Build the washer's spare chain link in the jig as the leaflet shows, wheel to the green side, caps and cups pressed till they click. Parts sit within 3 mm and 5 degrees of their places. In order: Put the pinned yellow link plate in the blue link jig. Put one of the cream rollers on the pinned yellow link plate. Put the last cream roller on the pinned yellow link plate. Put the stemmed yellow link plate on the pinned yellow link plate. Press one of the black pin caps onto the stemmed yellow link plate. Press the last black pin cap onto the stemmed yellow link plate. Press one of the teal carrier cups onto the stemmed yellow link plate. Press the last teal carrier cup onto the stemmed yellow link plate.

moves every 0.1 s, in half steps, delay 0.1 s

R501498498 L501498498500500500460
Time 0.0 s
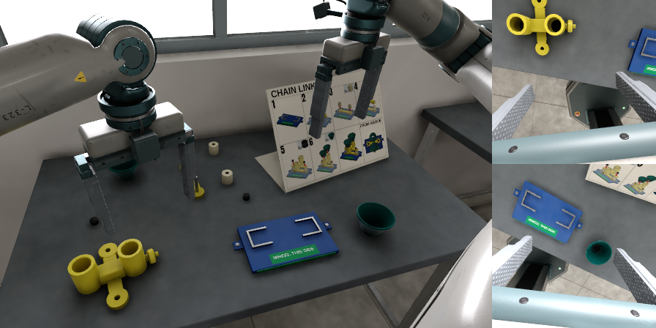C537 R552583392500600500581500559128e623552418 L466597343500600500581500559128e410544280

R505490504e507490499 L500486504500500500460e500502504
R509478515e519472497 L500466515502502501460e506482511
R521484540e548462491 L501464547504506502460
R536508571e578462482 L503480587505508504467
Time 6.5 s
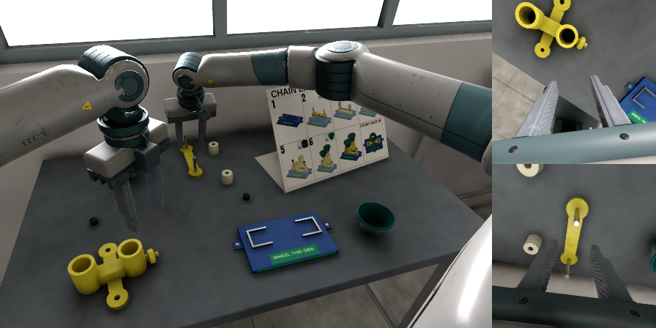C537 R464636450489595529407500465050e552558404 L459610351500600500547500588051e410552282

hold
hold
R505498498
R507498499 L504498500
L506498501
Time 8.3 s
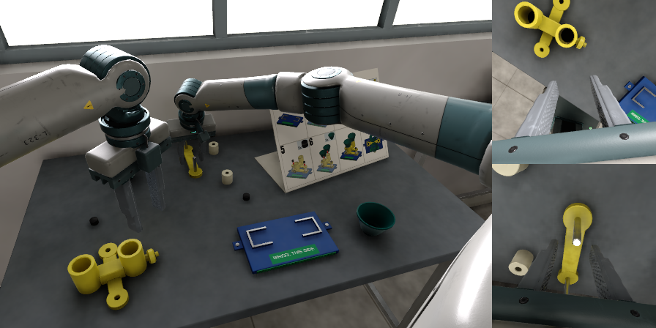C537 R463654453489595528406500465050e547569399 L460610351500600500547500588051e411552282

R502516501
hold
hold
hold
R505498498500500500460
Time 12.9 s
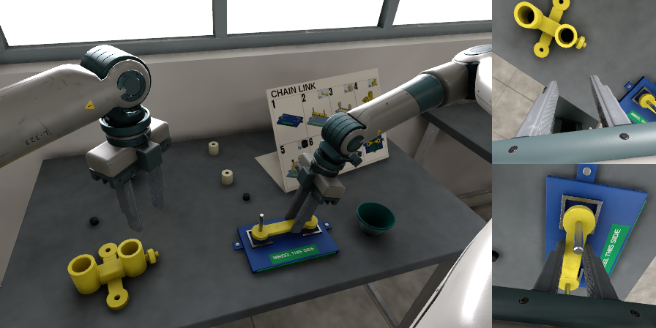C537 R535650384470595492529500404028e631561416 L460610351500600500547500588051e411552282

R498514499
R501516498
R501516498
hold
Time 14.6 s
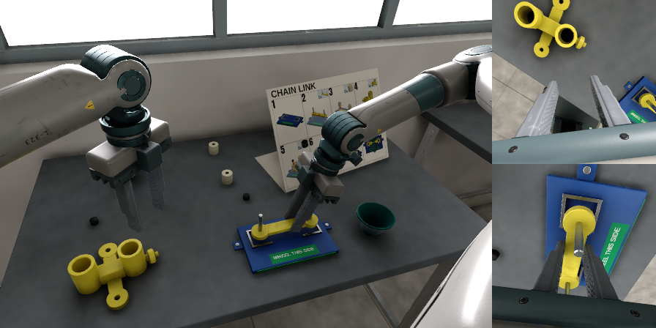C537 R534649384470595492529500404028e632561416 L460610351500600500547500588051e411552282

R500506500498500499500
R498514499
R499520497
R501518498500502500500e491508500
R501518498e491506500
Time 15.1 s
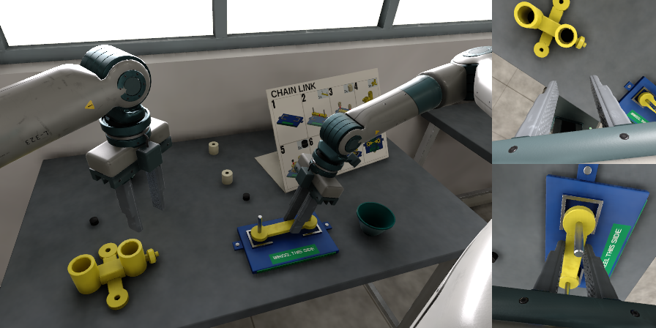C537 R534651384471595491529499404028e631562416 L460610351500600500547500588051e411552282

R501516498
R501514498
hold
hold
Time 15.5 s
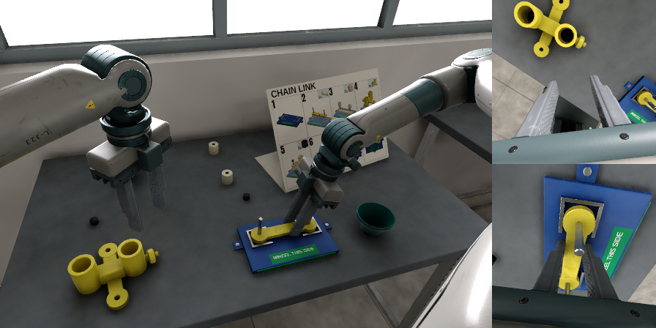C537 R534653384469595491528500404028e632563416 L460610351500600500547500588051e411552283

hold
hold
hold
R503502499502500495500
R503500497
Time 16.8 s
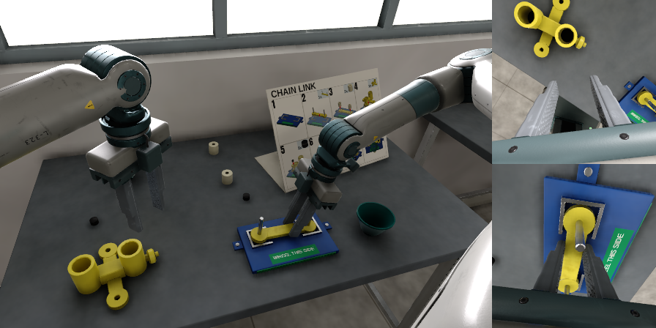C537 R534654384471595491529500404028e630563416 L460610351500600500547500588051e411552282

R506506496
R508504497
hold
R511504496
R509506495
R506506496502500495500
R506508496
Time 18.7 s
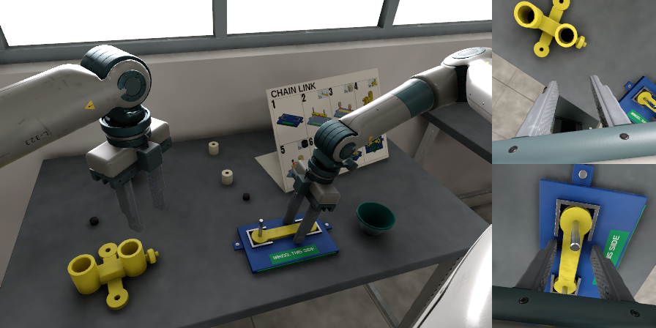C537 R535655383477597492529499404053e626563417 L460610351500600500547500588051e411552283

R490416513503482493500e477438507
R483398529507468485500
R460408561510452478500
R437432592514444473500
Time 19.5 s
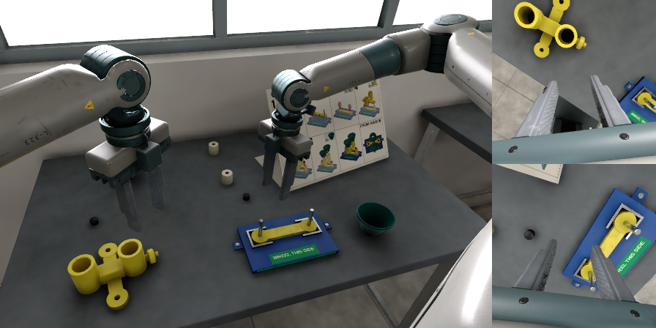C537 R522636403497600496564499423054e606547419 L460610351500600500547500588051e411552283

R408490638526438481500
R406490642529438484500
R405490644530438487500
R403490645531438490500
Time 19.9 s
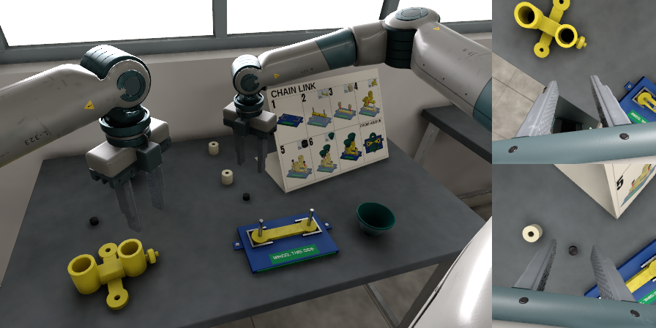C537 R507635426508599508586498449054e585545417 L460610351500600500547500588051e411552282

R403490645532438492500
R402492642533438495500
R407498634532442497500
R417504618531448499500
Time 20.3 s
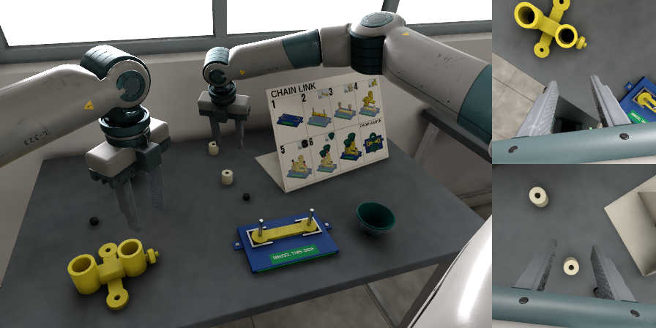C537 R491633450507596526598498481054e567547412 L460610351500600500547500588051e411552282

R439518589526458501500
R461526559519468502500
R481524533
R495514515507490503500
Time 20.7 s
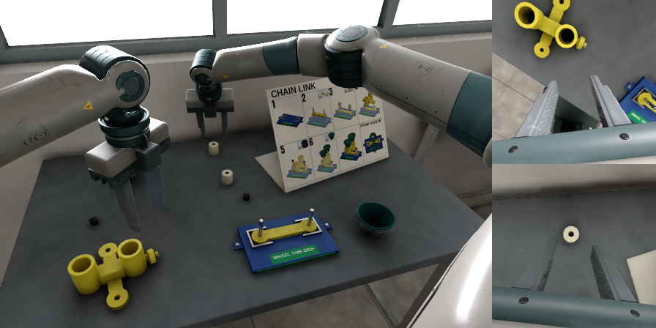C537 R480635466500592539600498507054e557552407 L460610351500600500547500588051e411552282

R500504504
hold
R501498498502500501500
hold
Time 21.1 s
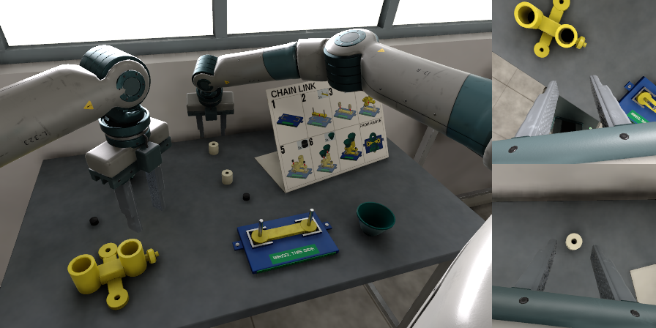C537 R479637468497591542599498511054e558554408 L460610351500600500547500588051e411552282

R503510503
R504532511
R503558517501500503500
R503578523
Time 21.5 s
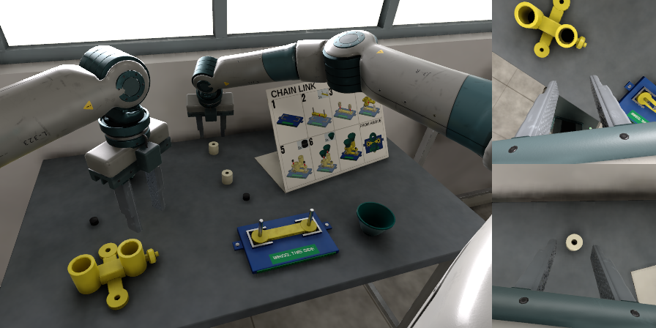C537 R479639468497591542599498511054e557555407 L460610351500600500547500588051e411552282

R502582525
R502574521501500503500
R502552514
R502528505
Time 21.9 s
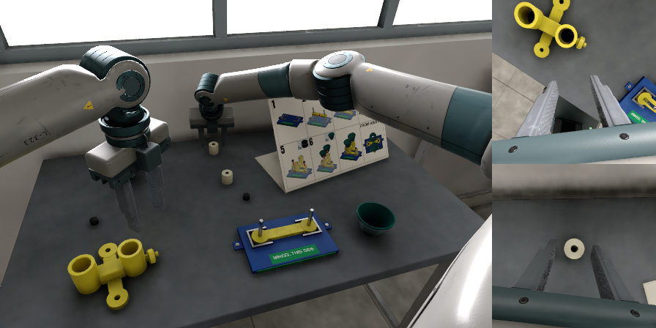C537 R479652473496591542599499511054e553565404 L460610351500600500547500588051e411552282

R504510502
hold
hold
hold
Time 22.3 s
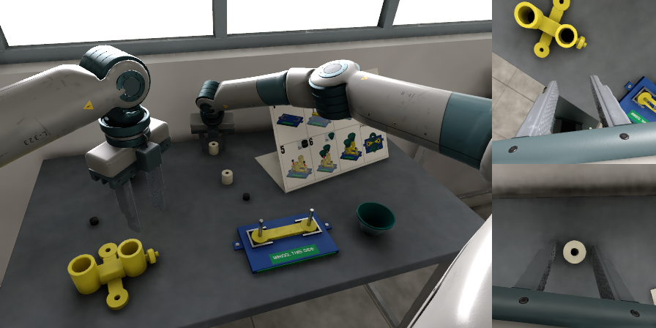C537 R479655474496590542599500511054e552568403 L460610351500600500547500588051e411552282

hold
hold
R506496496
hold
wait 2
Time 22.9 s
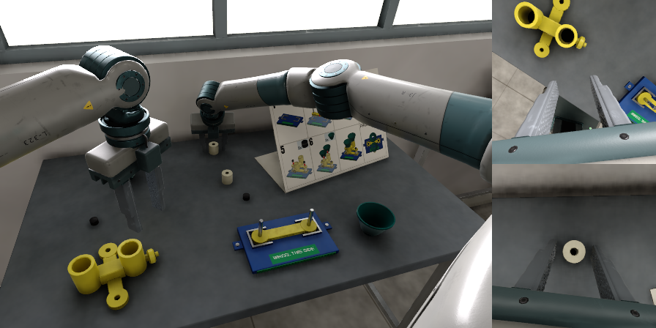C537 R479655474496590543599500511054e552568404 L460610351500600500547500588051e411552282

hold
R503496497500500500460
R503496497500500500460
R503496497500500500460
R503498497500500500490
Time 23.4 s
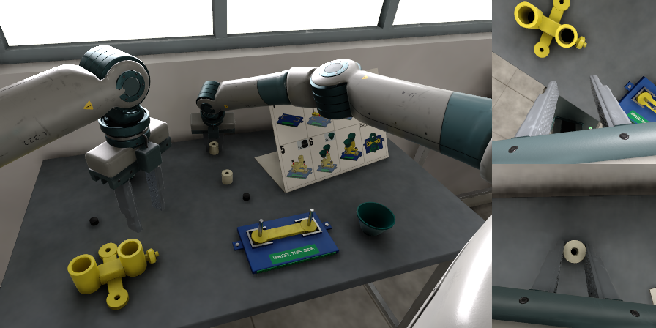C537 R479655474496590542599500511030e553568404 L460610351500600500547500588051e411552282

R503484497500500500490
R503462497500500500490
R507426490
R513394475500502500500
R523388449e549406533
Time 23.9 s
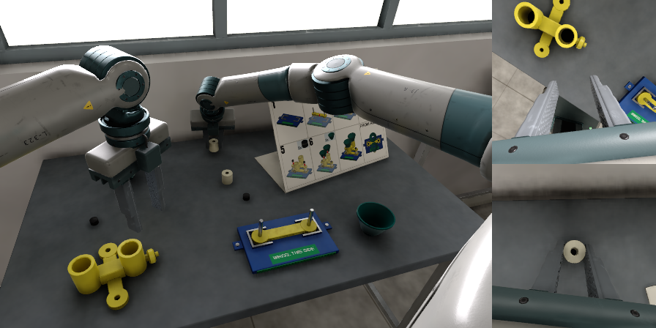C537 R479651473496590543599500511030e554564405 L460610351500600500547500588051e411552282

R534402419
R546428391498504499500
R554450369
R559464358
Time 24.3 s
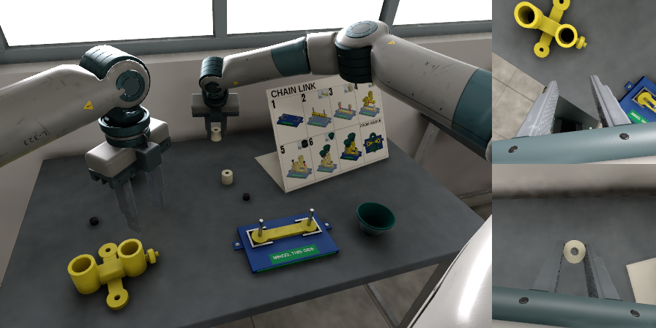C537 R483635463496590543600500510030e565548411 L460610351500600500547500588051e411552282

R562472350498504499500
R563474349
R564476347498504499500
R562476346497504497500
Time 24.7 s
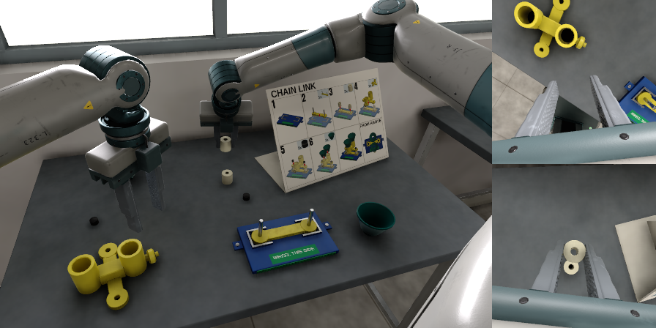C537 R492629440496590544600501508030e575539414 L460610351500600500547500588051e411552282

R562476346497504497500
R562476346499504497500e492470492
R562476346498504499500e483468488
R562476346498504499500e473474486
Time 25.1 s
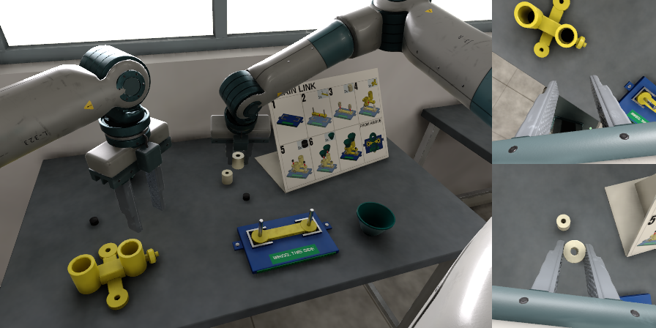C537 R501626415497590543600500506030e577534414 L460610351500600500547500588051e411552282

R562482346e462482483
R560492356499504497500
R549520380
R538544410499504497500
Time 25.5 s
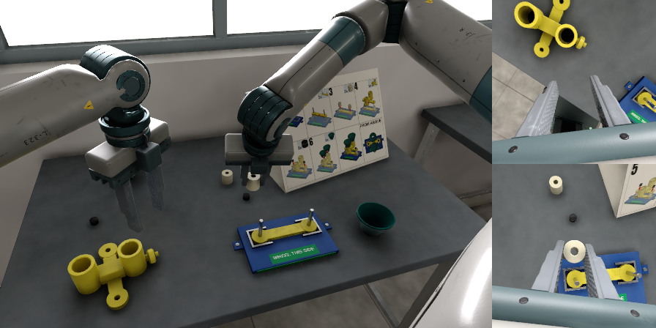C537 R510622391498590543600501504030e573530411 L460610351500600500547500588051e411552282

R523558444
R512554473
R505536489
hold
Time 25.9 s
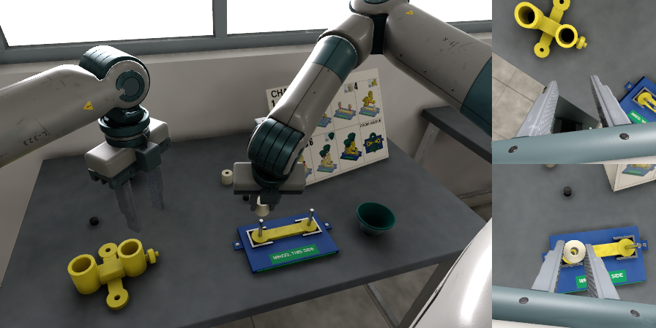C537 R515630379499590543600499503030e565536410 L460610351500600500547500588051e411552282

hold
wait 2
R503498499
hold
R504498502
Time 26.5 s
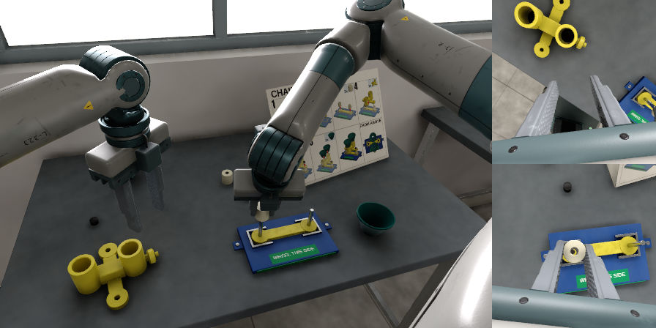C537 R515633379499590543600499503030e564538410 L460610351500600500547500588051e411552282

hold
hold
hold
R499506497
R500514496501500503500
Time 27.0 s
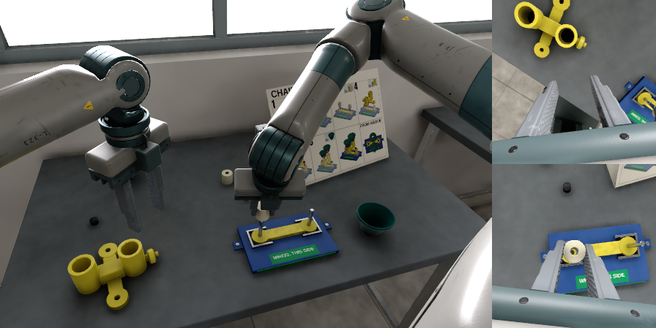C537 R515633379499590543600499503030e565538410 L460610351500600500547500588051e411552282

R500522496
R502524496
R502528496
R501534498
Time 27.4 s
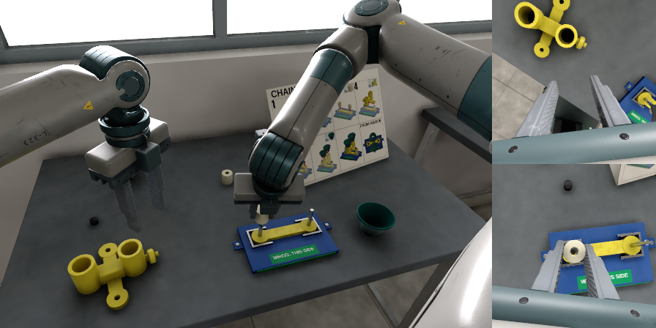C537 R515635379499590543600500503030e564540410 L460610351500600500547500588051e411552282

R501544498
R501552498
R501552498e490534498
R503546499e496532500
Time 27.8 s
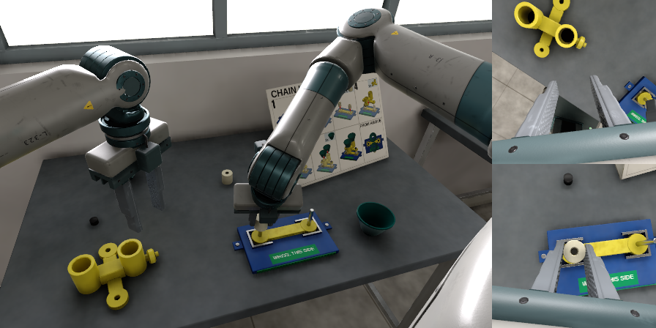C537 R515642379499590543600500503030e563546410 L460610351500600500547500588051e411552282

R503534499e495524498
R503524497
hold
hold
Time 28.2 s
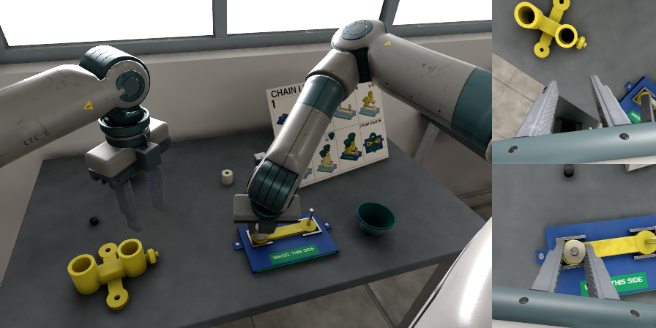C537 R515649379499590543600500503030e561550409 L460610351500600500547500588051e411552282

hold
hold
R503500497498500499524
hold
hold
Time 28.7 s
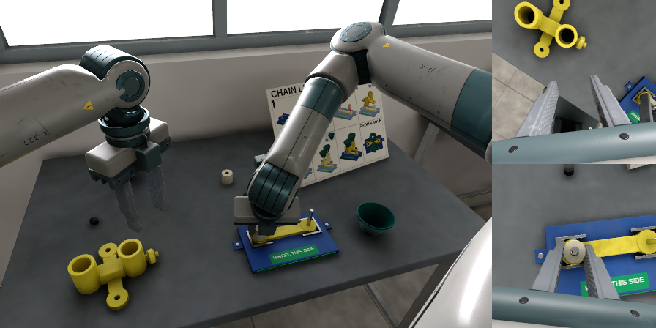C537 R515650379499590543600500503042e561550409 L460610351500600500547500588051e411552282

R500498500
R500484500
R500460500
R502430501
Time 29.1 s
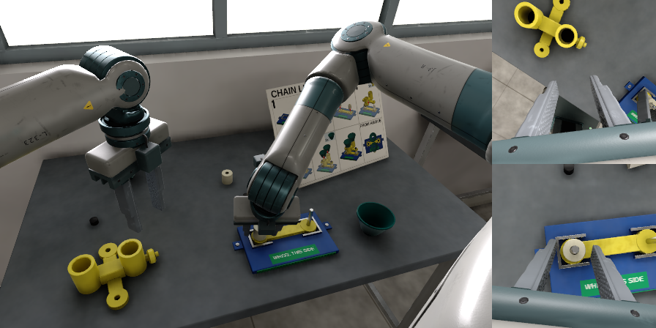C537 R515649379499591543600500503054e561550409 L460610351500600500547500588051e411552282

R501402503497496501500
R493396521491492500500
R480414550486488498500
R464446585479484497500
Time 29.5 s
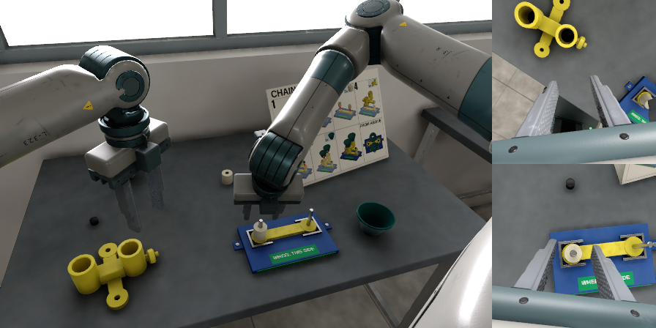C537 R514634380497591540600500505054e566540410 L460610351500600500547500588051e411552282

R451478616473482497500
R444496635471478496500e573510524
R443506643471478496500e555518518
R442506645471476496500
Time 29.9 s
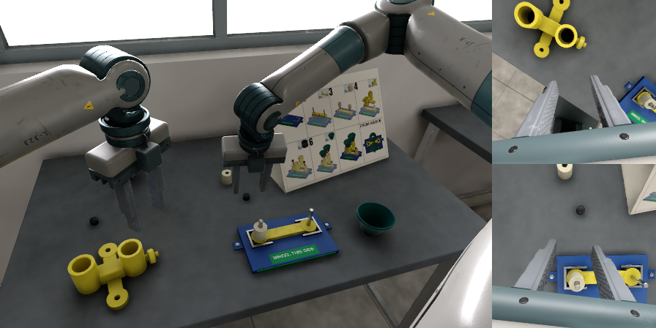C537 R506631399497597526599499516054e579536415 L460610351500600500547500588051e411552282

R442508645471476496500
R443508639474478495500
R447514630476478494500
R458522604480482496500
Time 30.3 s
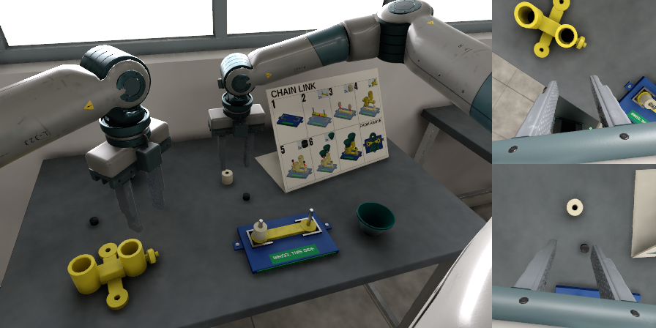C537 R497632422498600509596499528054e582541416 L460610351500600500547500588051e411552282

R473530571485486495500
R485530539490490498500
R493520515
R498510504
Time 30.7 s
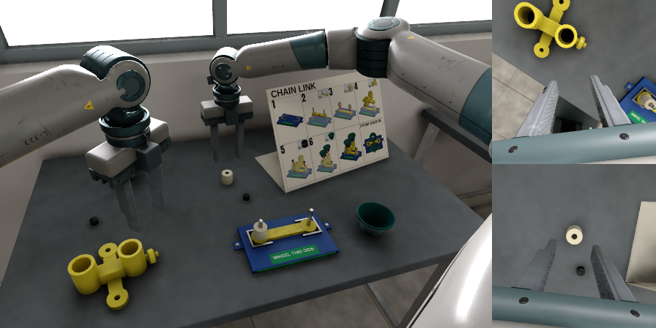C537 R492636434500600499593500536054e574549414 L460610351500600500547500588051e411552282

hold
hold
hold
hold
hold
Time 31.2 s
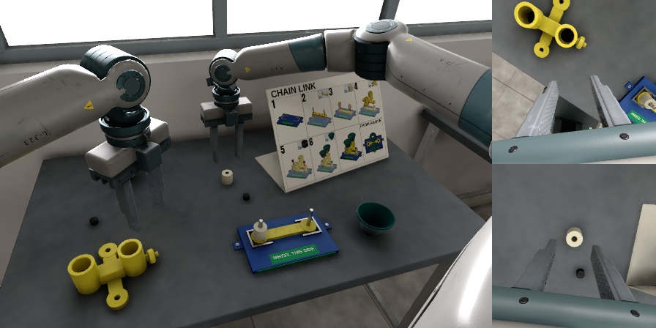C537 R492637435500600499593500536054e573550414 L460610351500600500547500588051e411552282

R501498498
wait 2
R501522498
R503546499
R503574499501500498500
R503588499
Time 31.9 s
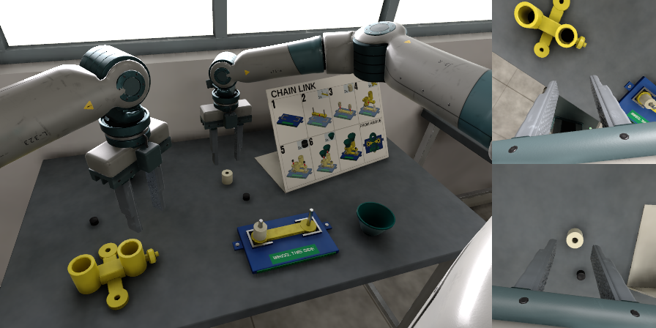C537 R492640435500600499593500536054e572552414 L460610351500600500547500588051e411552282

R503584499
R503570499
R503542499
hold
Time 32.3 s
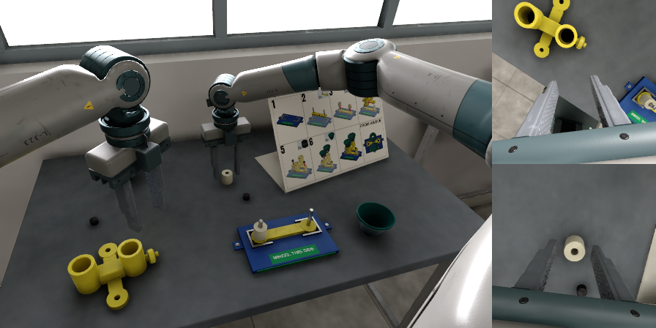C537 R492654435501600500593499536054e570560413 L460610351500600500547500588051e411552282

hold
hold
hold
R503498499502500501460
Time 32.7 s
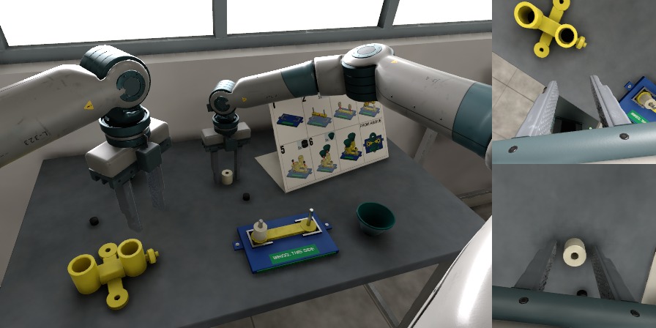C537 R492657435501600500593499536054e569562412 L460610351500600500547500588051e411552282

R503498499500500500460
R503498499500500500460
R501498498500500500490
R501494498500500500490
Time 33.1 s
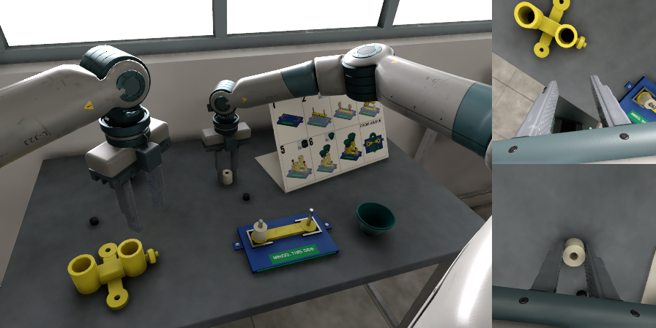C537 R492657435501600500593499536031e570562412 L460610351500600500547500588051e411552282

R501474498500500500490
R503446497e504464502
R514408489500502500500
R528384477500504500500
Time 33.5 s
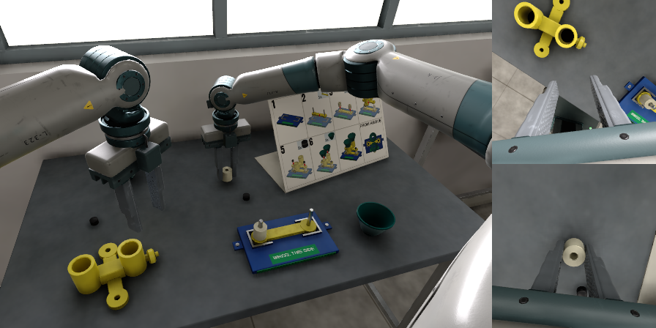C537 R492652435501600500593499536031e570560413 L460610351500600500547500588051e411552282

R556388453
R582408429500504500500
R607434412498504499500
R618452402498504499500
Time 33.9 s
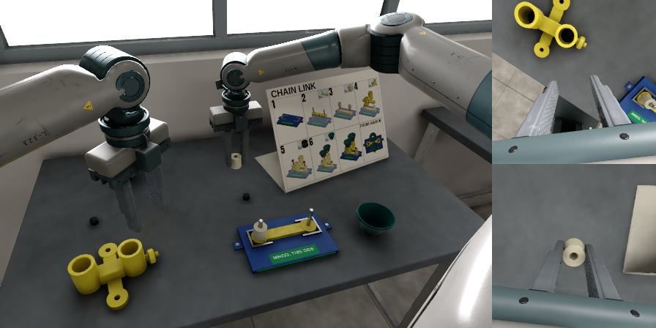C537 R500635427500600501594500534031e580547416 L460610351500600500547500588051e411552282

R625462396496504498500e612464513
R625466391496504498500e604466507
R626466390496504498500
R626466390498504499500
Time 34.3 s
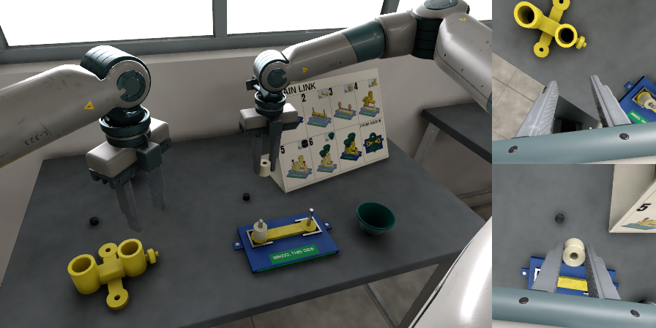C537 R520629411500600501595500532031e600540418 L460610351500600500547500588051e411552282

R624470393498504499500
R620478398499504497500e584490494
R599506415497504497500e565504496
R575536435497504497500e538520499
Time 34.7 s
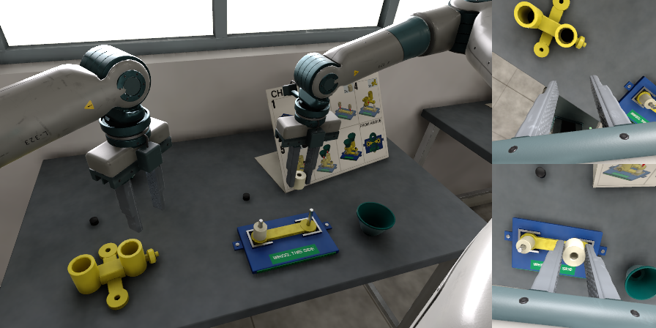C537 R539625394499600501595500530031e616536418 L460610351500600500547500588051e411552282

R544554460e516532503
R522556479e505534504
R509540491
hold
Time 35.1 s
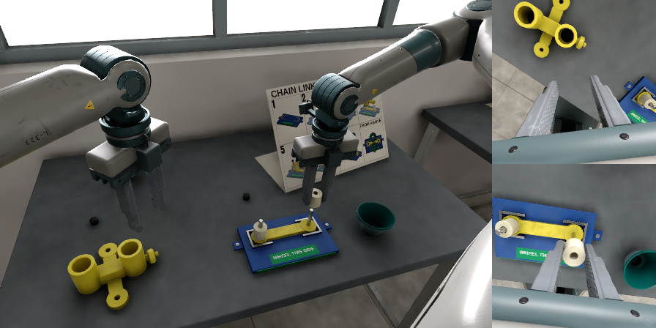C537 R546633387501600500596499529031e621540418 L460610351500600500547500588051e411552282

hold
hold
hold
hold
R500504500
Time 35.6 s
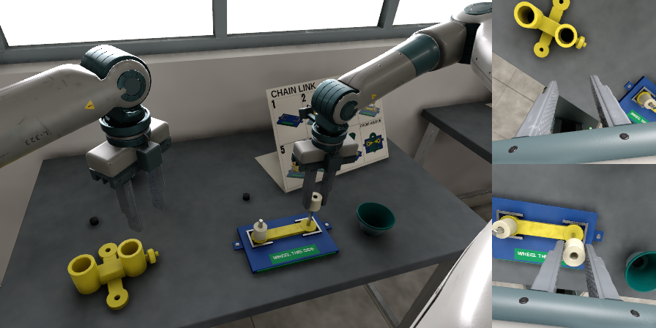C537 R546634387501600500596499529031e621542418 L460610351500600500547500588051e411552283

R500510500
R498516499
R498520499
R501526498
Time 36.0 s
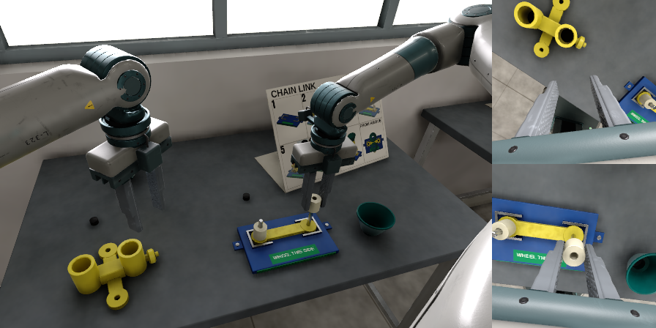C537 R546636387501600500596499529031e621543418 L460610351500600500547500588051e411552283

R501534498
R501544498
R501552498
R501550498
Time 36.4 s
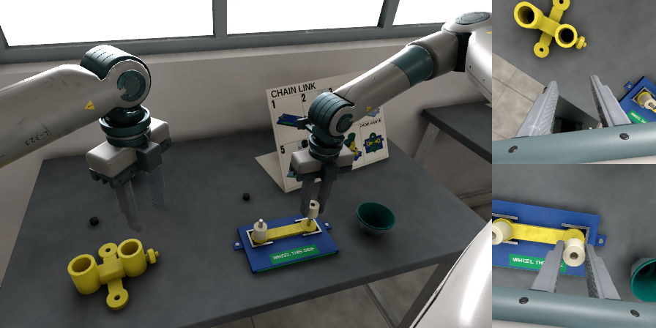C537 R546642388501600500596499528031e620546418 L460610351500600500547500588051e411552282

R501544498e490526502
R501534498e488516501
R501524498
R501514498
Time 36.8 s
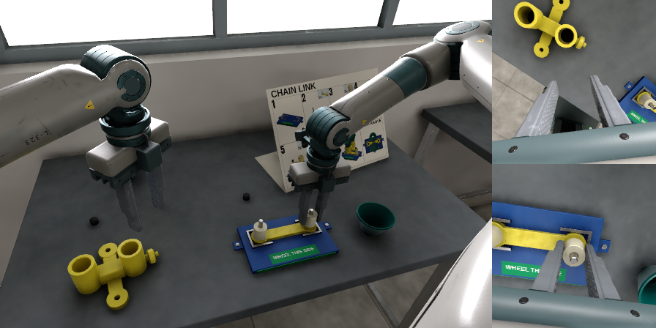C537 R546650388501600500596499529031e618551419 L460610351500600500547500588051e411552282

hold
hold
hold
R501500498500500500515 L492492499500492500506
R501494498500500500511 L480490500500480500500
